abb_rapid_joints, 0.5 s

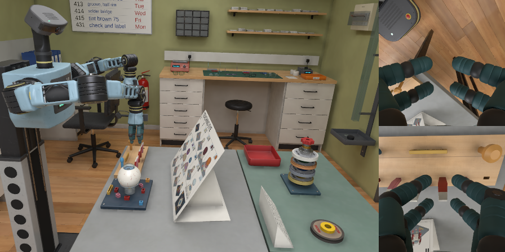R joints 102 12 -107 93 102 -75 -13, 426 21 108, -1 0 -100, -2 100 0, 24, tips 19 -20 131, 19 20 131, -19 20 131, -19 -20 131. L joints 138 93 -123 132 -82 103 91, 335 344 202, 0 0 -100, 64 77 0, 20, tips 19 18 109, 19 -18 109, -19 -18 109, -19 18 109. Torso joints 727. Base. Camera 684 -1223 638, -1 94 -34, 100 3 3
T_ROB_R: MoveAbsJ [102.0,11.6,-107.2,93.5,101.5,-74.8,-12.5], vmax, fine, tool0;
T_ROB_R: g_MoveTo 24.3;
T_ROB_R: Set_thumb [18.5,-20.3,131.4];
T_ROB_R: Set_index [18.6,20.2,131.1];
T_ROB_R: Set_middle [-18.6,19.9,130.8];
T_ROB_R: Set_ring [-18.6,-19.9,130.8];
T_ROB_L: MoveAbsJ [138.1,92.8,-123.0,131.5,-81.7,102.7,90.6], vmax, fine, tool0;
T_ROB_L: g_MoveTo 19.9;
T_ROB_L: Set_thumb [18.6,18.4,109.0];
T_ROB_L: Set_index [18.6,-17.8,108.8];
T_ROB_L: Set_middle [-18.6,-17.9,109.0];
T_ROB_L: Set_ring [-18.6,17.9,109.0];
Set_torso [726.9];
Set_base [0.0,0.0,0.0];

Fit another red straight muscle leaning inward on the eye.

T_ROB_R: MoveAbsJ [98.1,10.6,-109.7,92.3,97.8,-71.5,-12.0], vmax, fine, tool0;
T_ROB_R: Set_index [18.6,19.4,131.0];
T_ROB_R: Set_middle [-18.6,19.9,130.7];
T_ROB_R: Set_ring [-18.6,-19.5,130.9];
T_ROB_L: g_MoveTo 20.0;
T_ROB_L: Set_thumb [18.6,17.8,108.8];
T_ROB_L: Set_index [18.6,-17.5,108.7];
T_ROB_L: Set_middle [-18.6,-17.8,108.7];
T_ROB_L: Set_ring [-18.6,17.4,108.7];
Set_base [0.3,-0.3,0.0];
